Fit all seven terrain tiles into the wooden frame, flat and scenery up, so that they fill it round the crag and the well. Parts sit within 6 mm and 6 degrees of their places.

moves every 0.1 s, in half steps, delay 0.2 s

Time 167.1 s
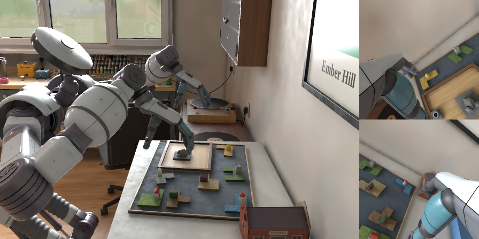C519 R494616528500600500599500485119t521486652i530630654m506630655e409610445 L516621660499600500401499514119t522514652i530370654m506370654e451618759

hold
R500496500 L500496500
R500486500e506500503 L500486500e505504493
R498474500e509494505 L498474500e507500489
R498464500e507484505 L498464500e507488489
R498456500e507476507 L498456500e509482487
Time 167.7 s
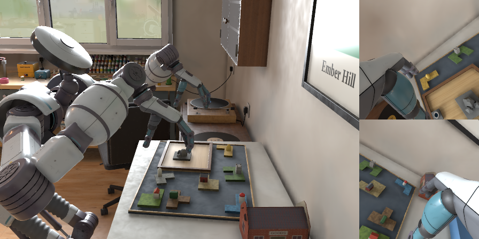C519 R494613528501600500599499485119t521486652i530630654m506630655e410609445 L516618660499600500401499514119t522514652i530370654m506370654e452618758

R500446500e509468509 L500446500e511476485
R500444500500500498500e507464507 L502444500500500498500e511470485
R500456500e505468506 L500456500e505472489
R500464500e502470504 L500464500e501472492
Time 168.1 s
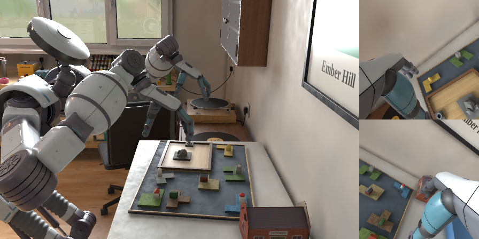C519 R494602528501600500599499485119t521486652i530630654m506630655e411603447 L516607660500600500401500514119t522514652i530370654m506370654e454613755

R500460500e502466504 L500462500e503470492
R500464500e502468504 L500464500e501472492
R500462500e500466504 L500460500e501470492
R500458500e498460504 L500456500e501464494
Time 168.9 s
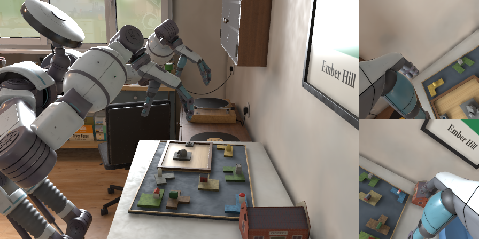C519 R493585528501600500599499485119t521486652i530630654m506630655e412588449 L516590660500600500401500514119t522514652i530370654m506370654e454600752

R500458500e496462504 L500458500e499466494
R500458500e496460504 L500458500e497464492
R500456500e494456505 L500454500e497462492
R500458500e492454503 L500458500e495464492
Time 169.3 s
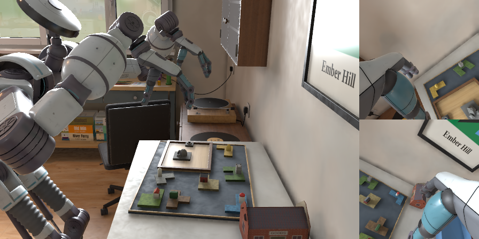C519 R494575528501600500599499485119t521486652i530630654m506630655e411580449 L516581660500600500401500514119t522514652i530370654m506370654e454592751

R500466500e490458503 L500466500e493466495
R502478500e488466503 L500480500e490474497
R502494500500500502500e492482503 L502494500500500502500e493490495
R502502500e498496502 L502502500e497502494
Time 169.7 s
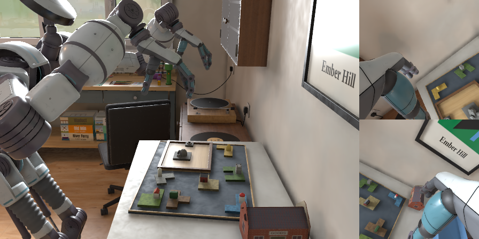C519 R494568528501600500599499485119t521486652i530630654m506630655e409571450 L516573660500600500401500514119t522514652i530370654m506370654e453585750

L502504500
hold
hold
hold
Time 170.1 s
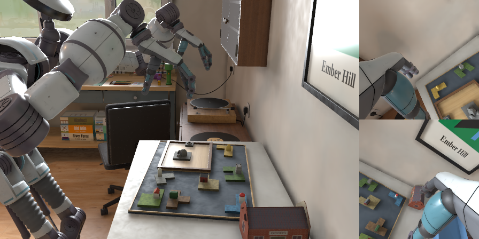C519 R494569528500600500599500485119t521486652i530630654m506630655e409571450 L516574660499600500401499514119t522514652i530370654m506370654e452586749

hold
Li501500500
Li502500500m501500500
Li503500500m503500500
hold
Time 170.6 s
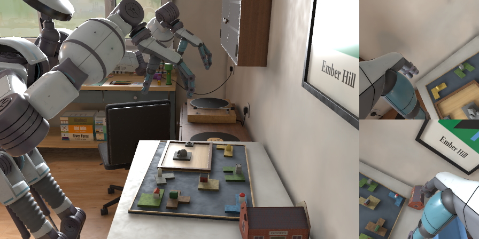C519 R494569528500600500599500485119t521486652i530630654m506630655e409571450 L516574660499600500401499514119t522514652i530371654m506370654e452586749

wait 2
Li501500500
hold
R500496500 L498500496t500497501i500506501m500503500
R498486500 L495500486t500494501i500509501m500507500e504492498
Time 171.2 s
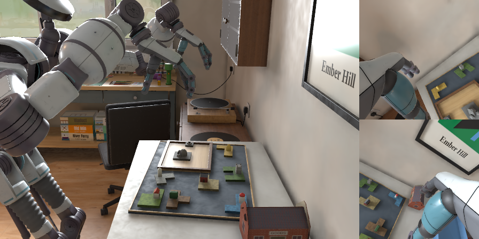C519 R494569528500600500599500485119t521486652i530630654m506630655e409571450 L516574660499600500401499514119t522514652i534371654m509370654e452586749

R485484495500498500500 L485504467500502500500t500491501i500511500m500510500e506476499
R459490488500492500500 L470512439500504500500t500490501i500510500m500510500e514460495
R428498479500486500500 L457524414500504500500t500490500i500510500m500510500e526470481
R398496468500480500500 L452532398500506500500t500489500i500510500m500511500e535474470
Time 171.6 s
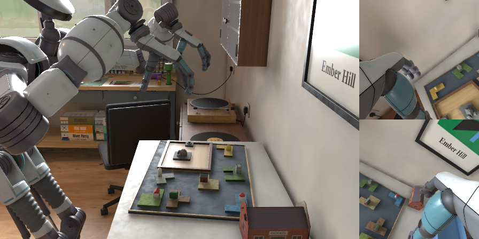C519 R490567527500600500599500487119t521486652i530630654m506630655e406570449 L513576653499600500401499516102t522504653i533384654m509380654e454581748

R384498463500476500500 L449550395500506500500t500490500i500511500m500511500e542496456
R382498466502476500500 L449566397500506500500t500490500i500511500m500511500e545522445
R401500474502480502500 L451584396498506500500t500489500i500511500m500511500e544544435
R436500484500488502500 L454598398498506500500t500490500i500511500m501511500e539556432
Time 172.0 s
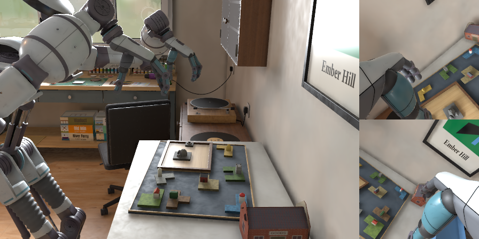C519 R465566520501600500600499505119t521486652i530630654m506630655e378566440 L501588628499600501402499520072t522490654i533399655m509395654e462581739

R469500493500494502500 L454614400500506500500t500491500i500511500m501511500e535566428
R492502497 L456624398500506502500t500491500i500506500m500511500e530574423
R500500498502498502500 L455626396500506502500t500491500i500505500m500505500e526580419
L451626396498506500500t500491500i500504500m500505500e518582416
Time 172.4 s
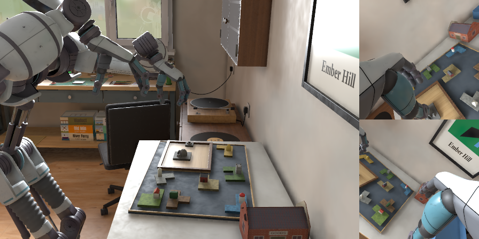C519 R458566518501600499600499509119t521486652i530630654m506630655e364563438 L492609610499600501403499523050t522480654i533410655m509408655e470594724

L452624404498506498500t500499500i500503500m500502500e506580423
L462616421t500491498i500507499m500508498e496572438
L475606448500504500500t500498500i500501500m500502500e486560463
L487596475t500495500i500502500m500502500e479548492
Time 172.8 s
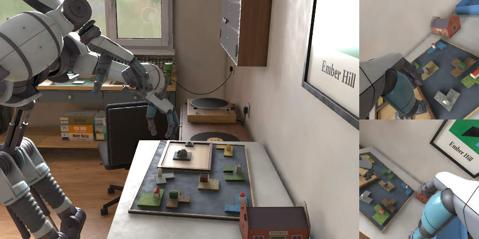C519 R458566518500600500599500510119t521486652i530630654m506630655e363563438 L483635589499600501404499527038t522472653i533415654m509413654e473610707

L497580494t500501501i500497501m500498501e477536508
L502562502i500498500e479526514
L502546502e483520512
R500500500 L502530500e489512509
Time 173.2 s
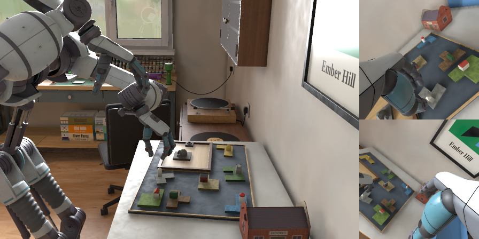C519 R458566518500600500599500510119t521486652i530630654m506630655e363563438 L481653586499600501404498528034t522469653i533415655m509414654e468619706

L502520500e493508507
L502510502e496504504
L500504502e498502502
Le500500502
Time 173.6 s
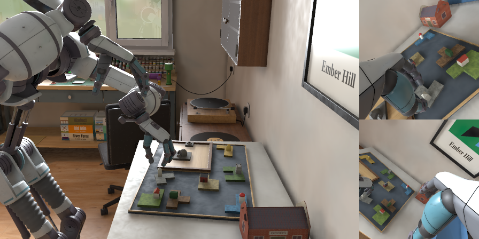C519 R458566518500600500599500510119t521486652i530630654m506630655e363563438 L481658586499600501404499528035t522470654i533414654m509414654e467621707

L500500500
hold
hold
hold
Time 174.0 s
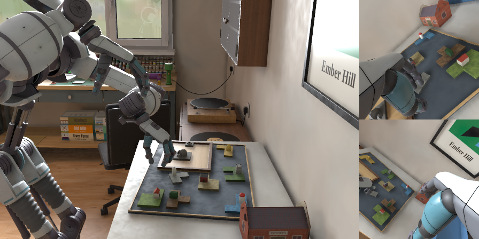C519 R458566518500600500599500510119t521486652i530630654m506630655e363563438 L481658586499600501404499528035t522470654i533414654m509414654e467621707

hold
L502482500
L510468501
L541470504500496500500
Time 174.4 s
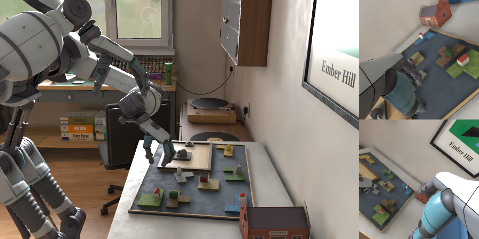C519 R458566518500600500599500510119t521486652i530630654m506630655e363563438 L482655586499600501404499528035t522470654i533414654m509414654e467620707

L573486509500494500500e509476511
L592504511500494498500e505478514
L588518511500494498500e501488512
L557526508
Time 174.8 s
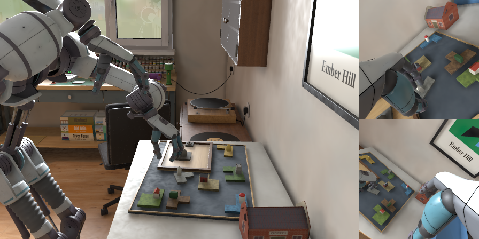C519 R458566518500600500599500510119t521486652i530630654m506630655e363563438 L495653588499600501403499525035t522470654i533414654m509414654e469616709

L522526504
L504518500
hold
hold
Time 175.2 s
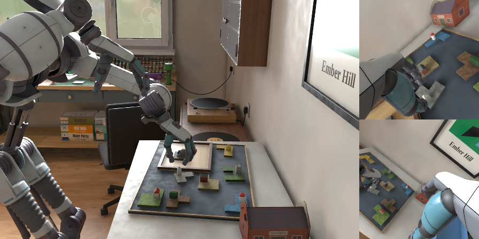C519 R458566518500600500599500510119t521486652i530630654m506630655e363563438 L502658589499600501403499523035t522470654i533414654m509414654e468617710

hold
L500516500t500497500i500501500m500502500
L498534500t500494500i500505500m500505500
L498544500t500490500i500508500m500508500
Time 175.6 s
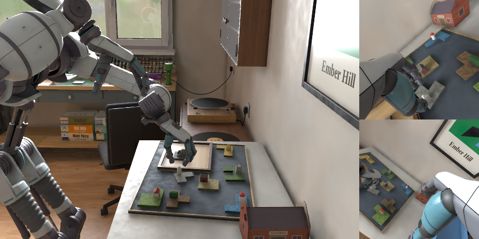C519 R458566518500600500599500510119t521486652i530630654m506630655e363563438 L502660589500600501403500523033t522468654i533414654m509415654e468617710

L500544500t500489500i500510500m500510500
L500534500t500495500i500510500m500505500e494508503
L500522500t500495500i500505500m500505500
L500510502t500498499i500500499m500501500
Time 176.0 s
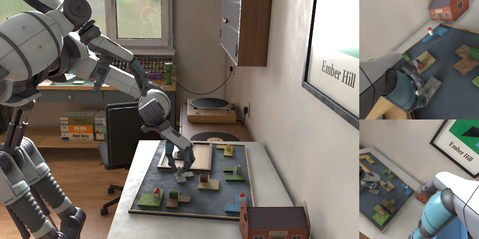C519 R458566518500600500599500510119t521486652i530630654m506630655e363563438 L502668589500600501403499524013t522458654i534425655m509424655e466621710

Lt500494498i500501499m500503499
Lt500493498m500504499
Lt500493498i499503499m500504498
Li499503499m499504498
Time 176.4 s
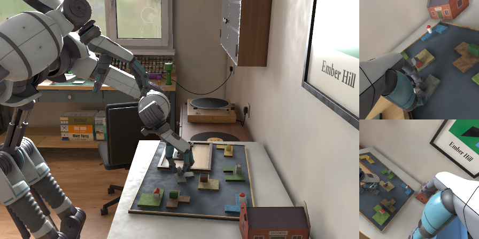C519 R458566518500600500599500510119t521486652i530630654m506630655e363563438 L502669589500600501403500523009t522456653i534427654m509425654e465621710

L500496500
L500478500
L501454506500502500500i500502500m500504499
L496426537500506500500
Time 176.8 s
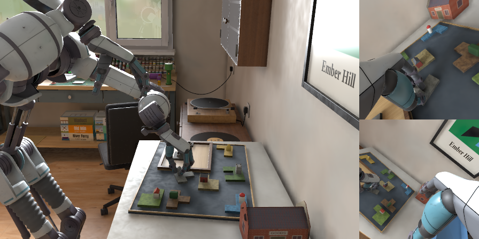C519 R458566518500600500599500510119t521486652i530630654m506630655e363563438 L502668589500600501403500524008t522455653i533428654m509426654e466621710

L492412575500508500500t499494498m500505498e488442580
L489434614500512500500t500493498i500503499e460436619
L488468636500516500500t500492498m500506498e428438644
L487492646498516498500i499503499e403440653
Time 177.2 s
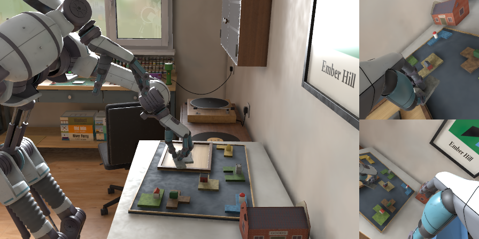C519 R458566518500600500599499510119t521486652i530630654m506630655e363563438 L501652603501600501404500529007t522455653i533428654m509426654e462611725

L487496646498516498500t500491497i499503499m500507497e388432648
L484502644500516500500e381424635
L488498640500516500500
L488500642498518500500
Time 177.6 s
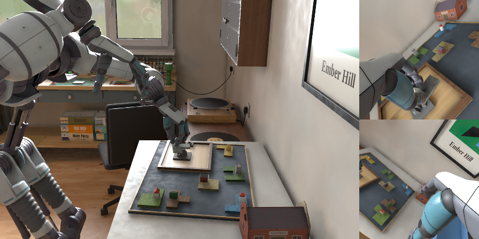C519 R458566518501600500599499510119t521486652i530630654m506630655e363563438 L498651633502600500409502541006t522454653i533428654m509426655e440597756

L486506644498518500500
L487528632498514500500
L491552611500512500500
L495556571500508500500
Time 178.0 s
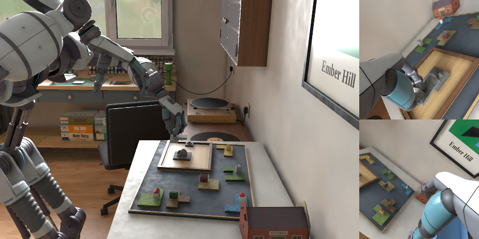C519 R458566518501600500599499510119t521486652i530630654m506630655e363563438 L495653662503600499414503552006t522454652i533429654m509426654e413579774

L499542532
L501522506
hold
hold
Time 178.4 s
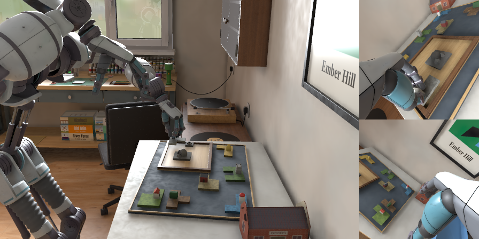C519 R458566518500600500599500510119t521486652i530630654m506630655e363563438 L494663672503600498416503555006t522454652i533429654m509426654e407576777

hold
hold
L498508500498502498500
L496514500498504496500
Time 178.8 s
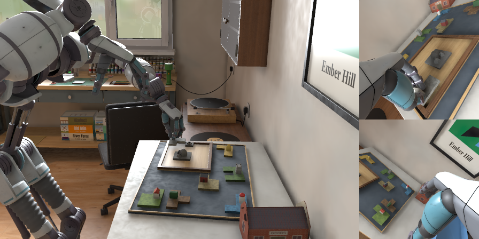C519 R458566518500600500599500510119t521486652i530630654m506630655e363563438 L494662672503600498416503554006t522454652i533429654m509426654e407576777

L496512500
L500506500
L500504500
L500506500
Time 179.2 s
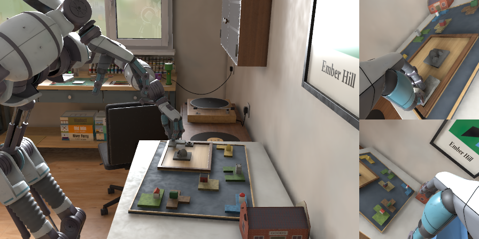C519 R458566518500600500599500510119t521486652i530630654m506630655e363563438 L494665672504600497417505556006t522454652i533429654m509426654e406576777

L500508500
L500508502
L500508504
L502506504
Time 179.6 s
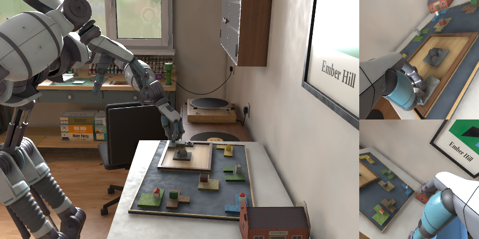C519 R458566518500600500599500510119t521486652i530630654m506630655e363563438 L494666672504600497417505556006t522454652i533429654m509426654e407577777

L502504502t499492498m499508497
L500504502
hold
hold
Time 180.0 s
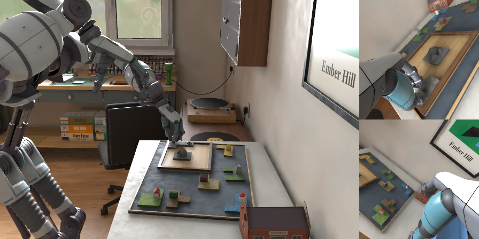C519 R458566518500600500599500510119t521486652i530630654m506630655e363563438 L494668672504600497417505556007t522455653i533429654m509426654e407577777

hold
L500498500t500496499i500501500m500504499
Lt500501500i500501500m500501500
L500498500i500499500m500499500
L500498500
Lt500501500i500498500m500499500
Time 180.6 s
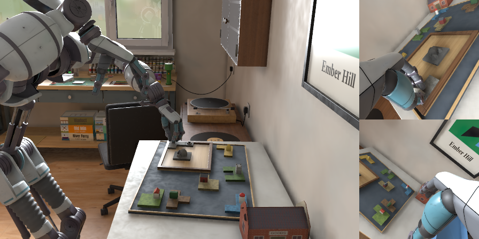C519 R458566518500600500599500510119t521486652i530630654m506630655e363563438 L494667672504600497417505556008t522456653i533429654m509426655e407577777

L500494500i500498500m500499500
L500480500t500506500i500494500m500495499
L502460500t499510500i500490500m500492499
L514438497500498500500t499512500i500488501m500490500
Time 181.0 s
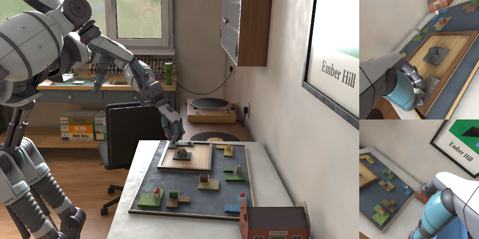C519 R458566518500600500599500510119t521486652i530630654m506630655e363563438 L494666672504600497417505556012t522457653i533426654m509424655e406576777

L533426491500494500500t500510500i500490501m500492500
L570446479500486502500t500506500i500495500e552518481
L605478469502480504500i500498500
L627496463502478504500
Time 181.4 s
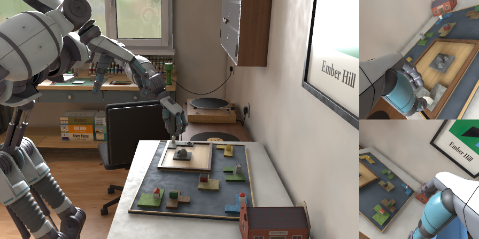C519 R458566518500600500599499510119t521486652i530630654m506630655e364563438 L499653671504600497415505553036t521470653i533413655m509413654e410576776

L631500463502476502500
L629500463502474502500e604548433
L629498463502474500500
L629498463502476500500
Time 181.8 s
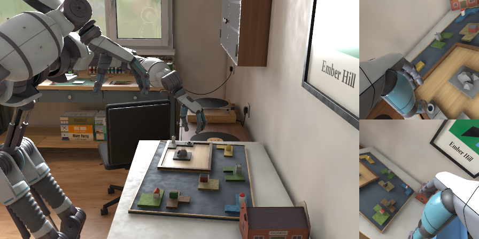C519 R459566518500600500599500510119t521486652i530630654m506630655e364563438 L525652664501600499408501538039t521471653i533412655m509412654e432588764

L627504463502476500500
L613518466502478500500
L590538475502482500500e560526434
L553540487502490498500
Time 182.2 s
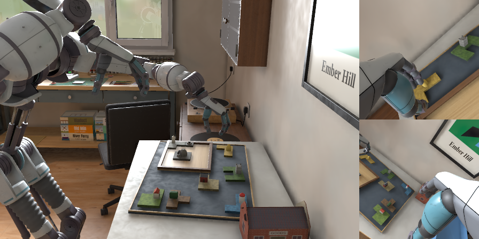C519 R458566518500600500599500510119t521486652i530630654m506630655e364563438 L554653655499600500402499520039t521471653i533412655m509412654e451596746

L522532496
L502520502
hold
hold
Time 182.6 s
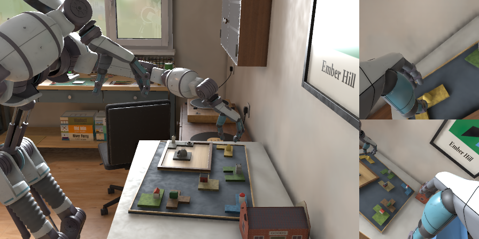C519 R458566518500600500599500510119t521486652i530630654m506630655e363563438 L561660653499600501401499515039t521471653i533412655m509412654e456599741

hold
hold
hold
L500514500t500496500i500503500m500503500
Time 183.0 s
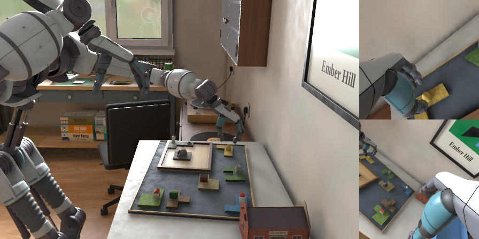C519 R458566518500600500599500510119t521486652i530630654m506630655e363563438 L561660653499600501401499515039t521471653i533412655m509412654e455599741

L500530500t500493500i500507500m500507500
L500540498t500490500i500510500m500510500
L500540498t500490500i500511500m500511500
L500532500t500498500i500501500m500501500
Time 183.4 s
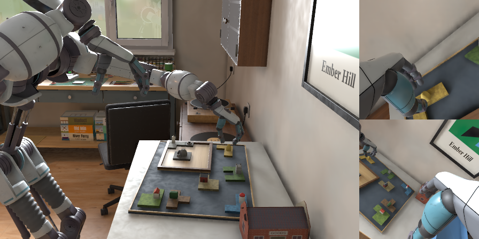C519 R458566518500600500599500510119t521486652i530630654m506630655e363563438 L561664653500600501401499515029t521467653i533417655m509417654e455601740

L500520502500498500500t501490497i499505498m500504498
Lt502482494i499507497m500507496
L500504500t502479493i499511497m499510496
L500504500
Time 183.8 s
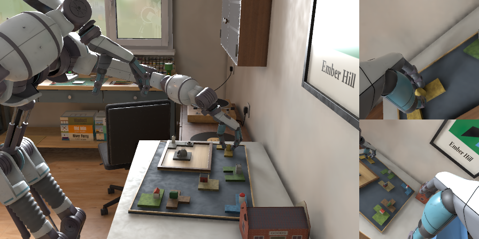C519 R458566518500600500599500510119t521486652i530630654m506630655e363563438 L561670653499600501401499515016t522459652i533423654m509423654e455603740

hold
Lt502481494
L500500500
L498482498500502500500
L493458493500508500500
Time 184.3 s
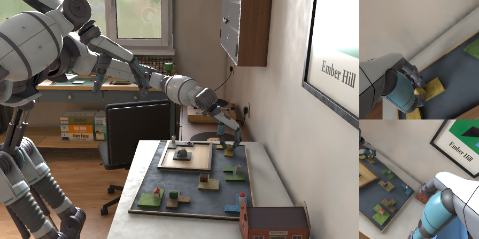C519 R458566518500600500599500510119t521486652i530630654m506630655e363563438 L561670653499600501401499515013t522458652i534424654m508424653e455603740

L473424471500530500500e500460518
L446406447500554500500e498450524
L424424425500574500500t502483494e496460521
L411464415500586502500e501480508
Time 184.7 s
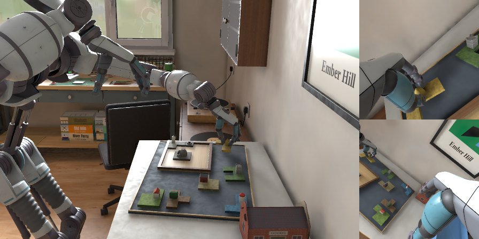C519 R459566518500600500599500510119t521486652i530630654m506630655e363563438 L556656647500600501406500535013t522458652i534424654m508424653e455596743

L410488409498592502500e508494495
L410498409496594502500e518504480
L410504407496594502500e527512465
L410510409498592502500e535522450
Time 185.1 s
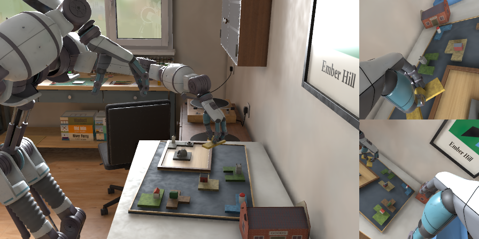C519 R458566518500600500599500510119t521486652i530630654m506630655e363563438 L536651629501600501447500585013t522458652i534424654m508424653e456594742

L419534416498582502500e536534442
L433558430498568504500e530542443
L460558458498542504500e518534458
L484540482500518502500
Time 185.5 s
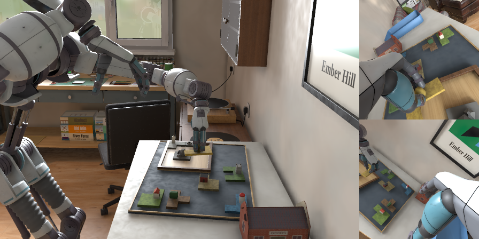C519 R458566518500600500599500510119t521486652i530630654m506630655e364563438 L520658612500600499503501600013t522458652i534424654m508424653e463600732

L498520498
hold
L498500498
hold
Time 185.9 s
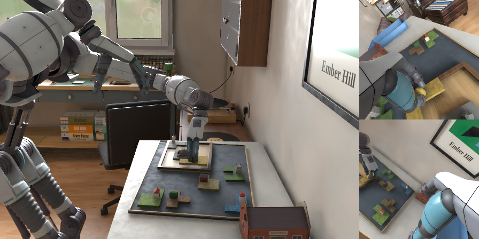C519 R458566518500600500599500510119t521486652i530630654m506630655e363563438 L518663610499600499511501599013t522458652i534424654m508424653e463603729

hold
hold
L502504504500502500500
L502510504
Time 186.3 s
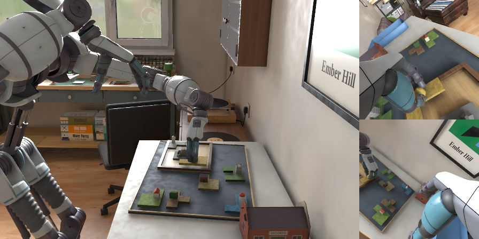C519 R458566518500600500599500510119t521486652i530630654m506630655e363563438 L518663609499600499511501599013t522458652i534424654m508424653e464603729

L502510502500502498500t501484494i498510496m501508497
L500508500
L500504500
L500506500t501482494i498510497
